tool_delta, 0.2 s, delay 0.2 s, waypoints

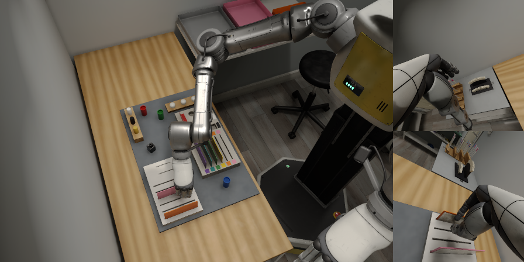R -27 1045 455, 1 100 -8, 4 -8 -100, 2, tips 16 37 134, 17 64 135, 7 47 80, -11 44 71. L 234 599 140, 0 100 0, 81 0 59, 104, tips 9 10 133, 25 -112 135, 7 -113 135, -11 -113 131. Base. Camera 1156, 0 82 57, 100 0 0

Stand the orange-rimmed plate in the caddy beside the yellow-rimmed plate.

R473548509499502475499t500501500i500499500m500500499r500500500 L498499500500500500500 B500500500
